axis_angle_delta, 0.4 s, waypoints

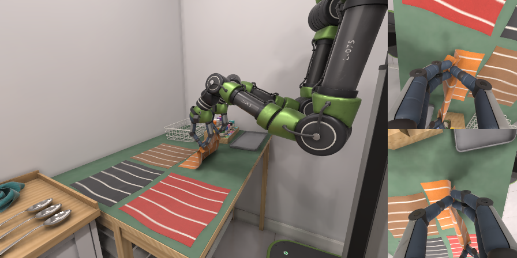R 500 -92 895, 0 0 -100, -99 14 0, 0, tips 0 -7 142, 12 5 144, -12 5 145. L 500 107 893, 0 0 -100, 99 12 0, 0, tips 0 4 145, 12 -9 146, -12 -8 147. Base. Camera 209 728 1127, 45 -86 -25, -89 -45 -4

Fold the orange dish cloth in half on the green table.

right position: -4.9 -0.1 -4.4; rotation: 0.04 0.97 -0.25 0.1; thumb: 0.0 0.9 -0.4; index: 0.0 -0.6 -0.2; middle: 0.0 -0.9 -0.4
left position: -4.9 0.0 -4.5; rotation: 0.31 0.92 -0.23 0.1; thumb: 0.0 -2.1 -1.3; index: 0.0 1.7 -0.7; middle: 0.0 1.9 -0.9
base: 0.0 0.0 0.0
